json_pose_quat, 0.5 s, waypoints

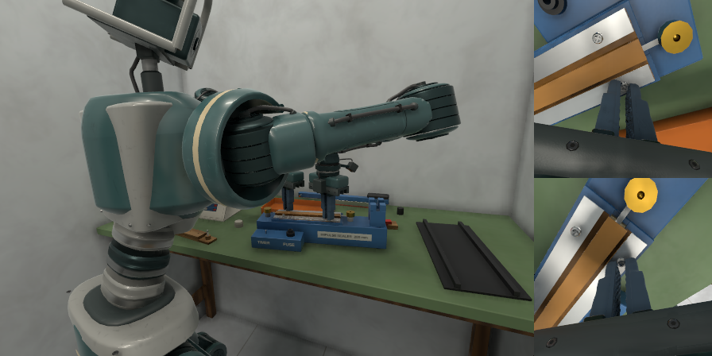R 431 -151 94, 0 0 -100, -26 -97 0, 8. L 432 -5 92, -1 1 -100, 25 97 0, 8. Base. Camera -244 -515 391, 73 64 -23, 65 -76 -6
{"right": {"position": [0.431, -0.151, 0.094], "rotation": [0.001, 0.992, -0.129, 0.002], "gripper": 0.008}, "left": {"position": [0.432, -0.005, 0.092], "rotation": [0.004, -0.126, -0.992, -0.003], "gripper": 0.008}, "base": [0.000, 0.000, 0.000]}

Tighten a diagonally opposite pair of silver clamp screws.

{"right": {"position": [0.431, -0.150, 0.093], "rotation": [0.001, 0.984, -0.176, 0.003], "gripper": 0.005}, "left": {"position": [0.432, -0.007, 0.093], "rotation": [0.001, -0.178, -0.984, 0.000], "gripper": 0.005}}
